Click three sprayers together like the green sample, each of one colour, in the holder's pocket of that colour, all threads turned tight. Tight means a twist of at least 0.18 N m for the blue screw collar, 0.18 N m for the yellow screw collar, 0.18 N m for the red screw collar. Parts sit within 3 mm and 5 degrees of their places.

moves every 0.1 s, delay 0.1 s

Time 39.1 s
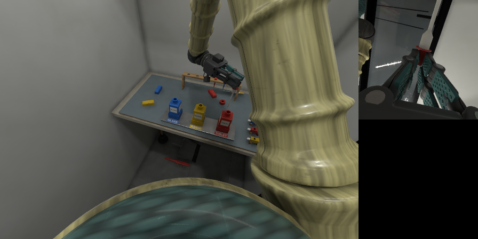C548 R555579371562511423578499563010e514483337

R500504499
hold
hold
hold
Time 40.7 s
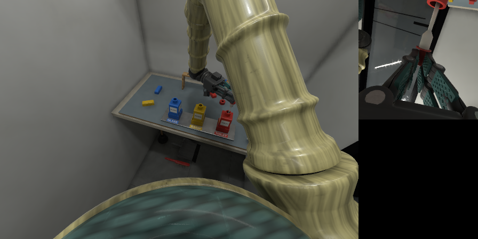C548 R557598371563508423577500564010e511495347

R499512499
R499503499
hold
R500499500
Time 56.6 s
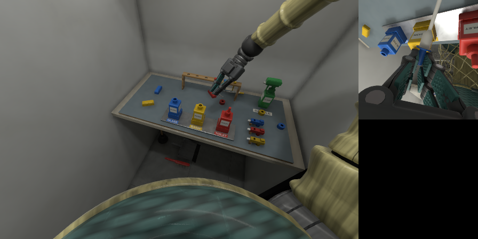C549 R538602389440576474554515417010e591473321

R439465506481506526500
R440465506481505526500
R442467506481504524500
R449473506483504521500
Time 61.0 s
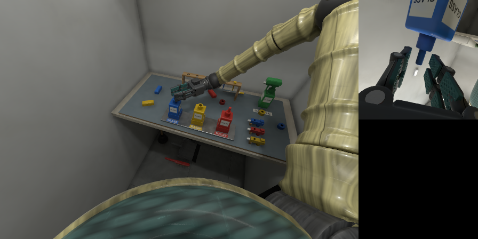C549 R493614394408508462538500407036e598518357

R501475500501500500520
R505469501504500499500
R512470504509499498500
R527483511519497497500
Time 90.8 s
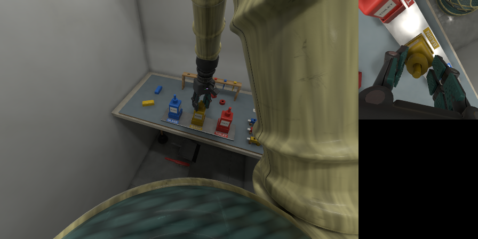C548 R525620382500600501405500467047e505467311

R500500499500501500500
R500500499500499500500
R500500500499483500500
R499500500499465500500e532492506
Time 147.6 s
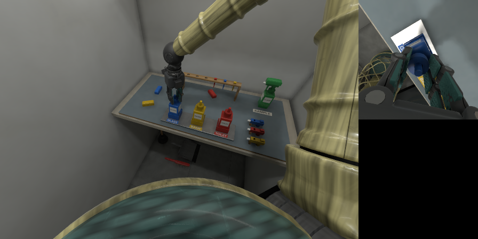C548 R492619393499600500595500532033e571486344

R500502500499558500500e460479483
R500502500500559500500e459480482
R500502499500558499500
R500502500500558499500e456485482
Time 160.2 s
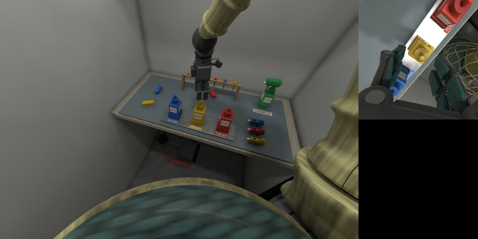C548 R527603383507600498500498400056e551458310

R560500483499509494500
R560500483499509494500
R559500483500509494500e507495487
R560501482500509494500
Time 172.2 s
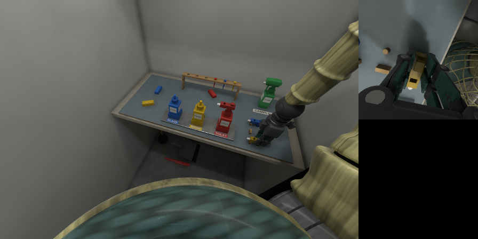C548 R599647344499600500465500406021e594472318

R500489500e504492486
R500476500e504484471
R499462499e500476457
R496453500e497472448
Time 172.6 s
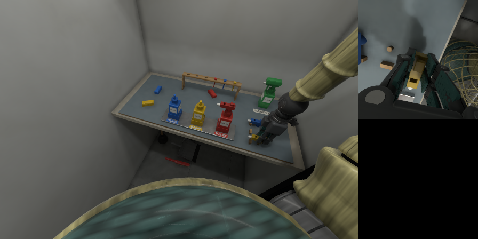C549 R599640344499600500465500406021e595468311

R493453502e495475450
R492457504e483478460
R490458506e457477474
R482455509e432476483
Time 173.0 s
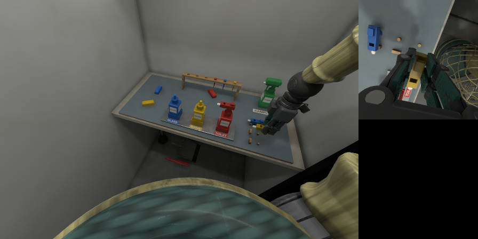C548 R596620345499600501465501406021e591457291

R473453512e420479487
R465455516e422485487
R460461520e432492488
R455470524
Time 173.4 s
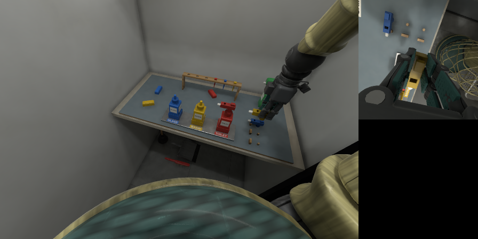C548 R584600351500600501465501406021e559448284

R449478526
R446486527
R445492527
R444496528
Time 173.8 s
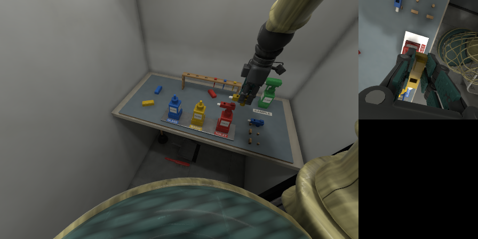C548 R562591363500600500465500406021e537448282

R444499528
R445502527e474509514
R445503527e475510516
R454512523e480511519
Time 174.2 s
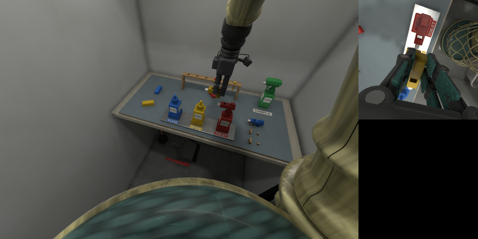C548 R538591375500600500465500406021e522452287

R465522518
R479526511
R492524505
R498515501
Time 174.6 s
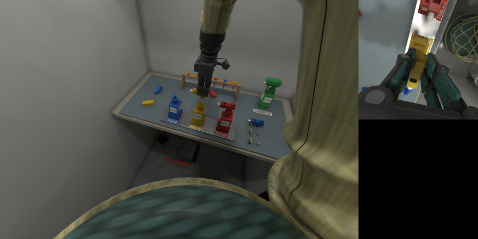C549 R525599381500600500465500406021e514457295

R500506499500500500500
hold
hold
hold
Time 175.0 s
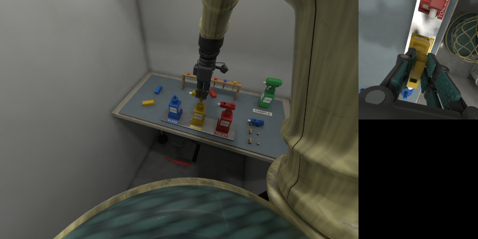C548 R524602381499600500465500406021e514458299

R501503500
R501507499
R500508499
R500507499
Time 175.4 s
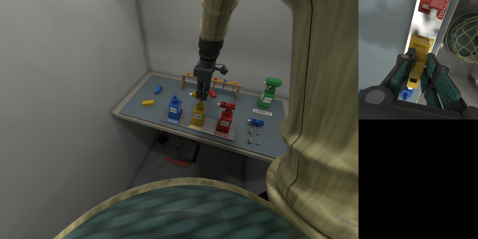C548 R525604381499600500465500406021e514458300

R500504500
hold
hold
R500501499
R500506499
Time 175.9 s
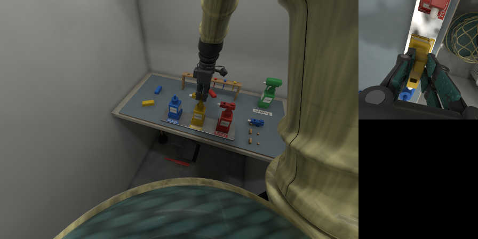C548 R525605381499600500465500406021e514459301

R500511500
R500513500
R500511500
R500512499
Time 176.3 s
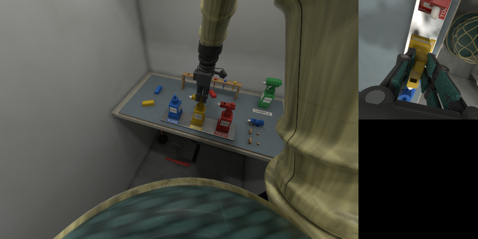C548 R525608381499600500465500406021e514460303

R500512500
R500512499
hold
hold
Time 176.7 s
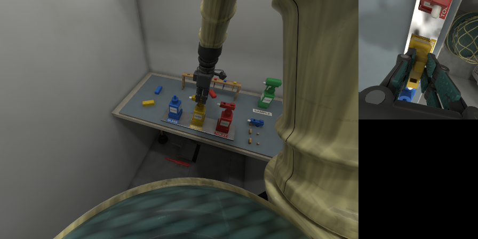C548 R525609382499600501465501406021e514460305

R500510499
R500507500
R500505500
R500504499499500500517
hold
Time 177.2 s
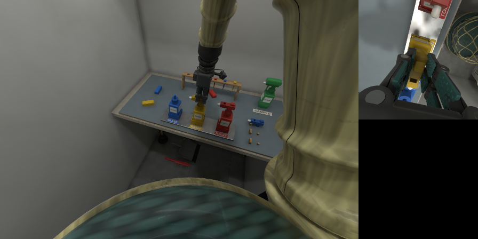C548 R525609382499600501465500406021e514460304

R500503500500500500500
hold
hold
hold
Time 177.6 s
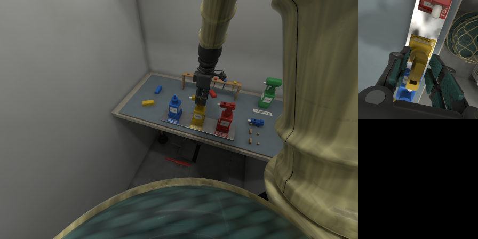C548 R525610381499600500465500406038e514460304

hold
R500487500
R500474500500500500518
R504465499
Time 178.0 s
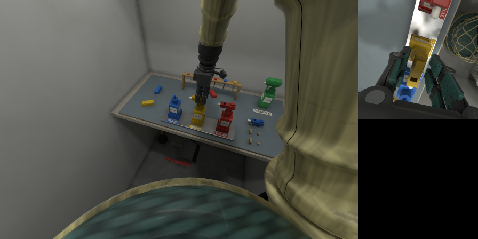C549 R525606381499600501465500406038e514460302

R511467498
R527480498
R543494497
R557503496e535495508
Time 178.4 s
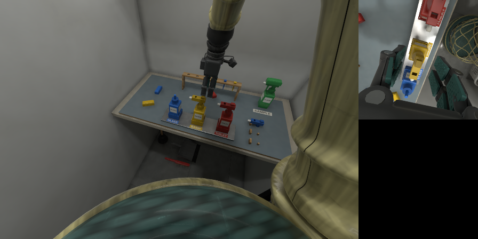C548 R533595381499600501465500406056e517455294

R564505496e541496510
R566506495e541497510
R565506494e540499510
R565506495500501499500e539500509
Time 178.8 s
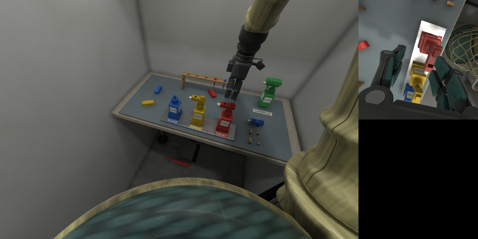C548 R560597378498600500465500406056e534453298

R566506495e539502509
R566511495e541505511
R564517495e542508515
R556529496e541513522
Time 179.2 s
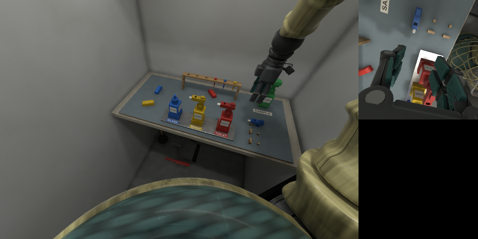C548 R589602376498600500465500407056e554454302

R548541497e541519529
R535551498e537524534
R523554499e531527536
R511545499
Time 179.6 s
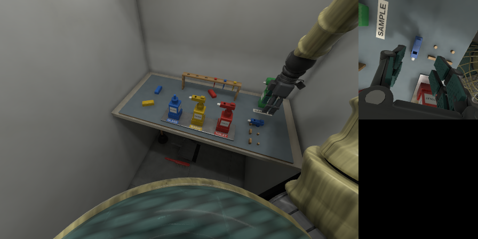C548 R607620374498600500464499407056e573462313

R503531500
R500515499
R499504499
hold
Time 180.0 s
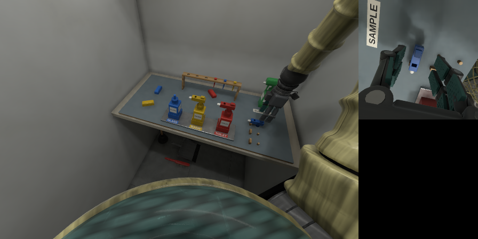C549 R610632374499600500464500407056e579470322

hold
R500510501500500500492
R500521502500499500500
R501529502
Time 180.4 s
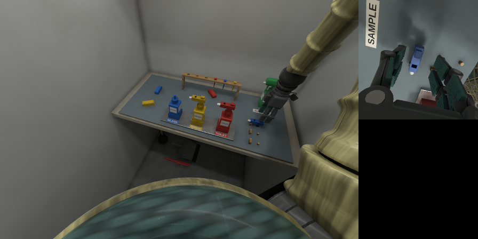C548 R610635375499600500465500406050e580471324

R501530501
R499523500
R499514499
R499506499
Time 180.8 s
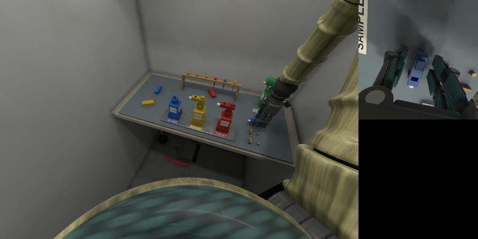C549 R610646375499600500465500406048e584478332

hold
hold
R499499500500500500460
R499499500500500500460
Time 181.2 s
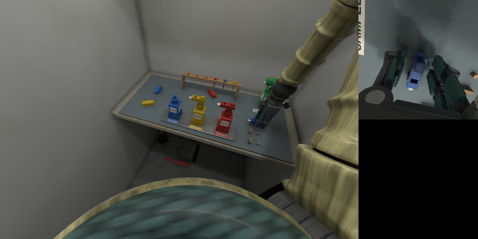C549 R610647375499600500465500406048e585480333

R500500500500499500460
R500500500500500500466
hold
hold
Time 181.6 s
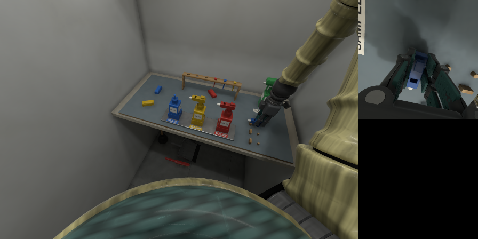C548 R610647375499600500465500406021e585480333

hold
hold
R500488499
R499474499
R497458500e486474474
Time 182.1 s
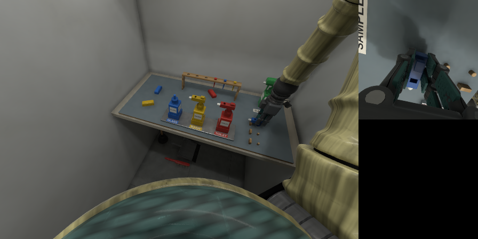C549 R610644374499600500465499406021e584478331

R495447500e479469467
R490441501e472467463
R484439503e466469462
R475441504e461472464
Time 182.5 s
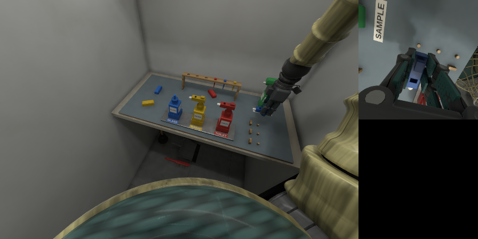C548 R607621375499600501465500406021e576465318

R465445505e459476466
R455454507e458481472
R448462509500500500500e457486477
R442472510e457491482
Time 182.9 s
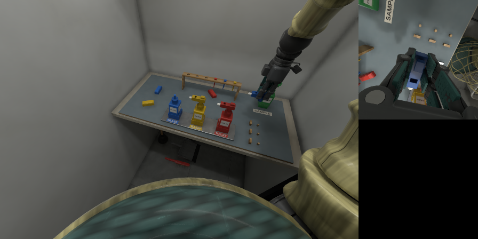C548 R591599378500600501465501406021e558455303

R438481510e459496487
R436489510e460499492
R434494510e462502496
R433498510e463504498
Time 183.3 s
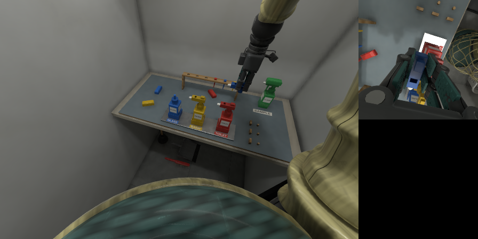C548 R564591382500600501465501406021e538453297

R434501510e464506499
R434501510e464507499
R434501510e465508499
R434501510e465510499
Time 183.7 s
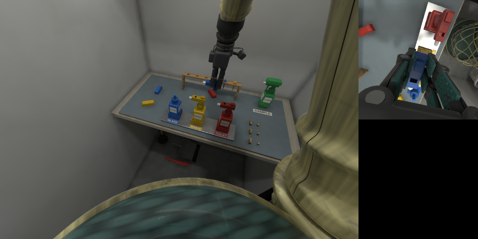C548 R536590387500600501465501406021e521455296

R434502510e476508501
R433502510e491505505
R435503510e506503512
R445511509e507505518
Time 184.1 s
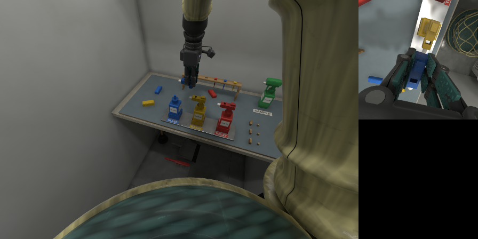C548 R507591391501600501465501406021e509459296

R458520507e496510520
R473526504e491512518
R486526502
R497516501
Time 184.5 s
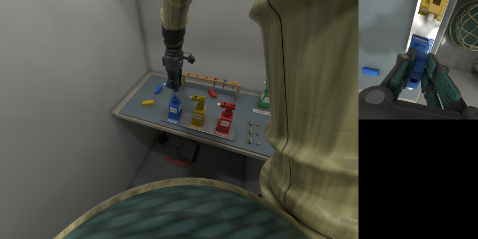C549 R492599393500600500465501406021e507462303

hold
hold
R499499499
hold
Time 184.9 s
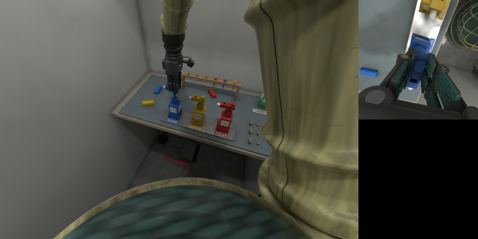C548 R492602394499600501465501406021e507464306

hold
R500502500
R500506499
R500510499
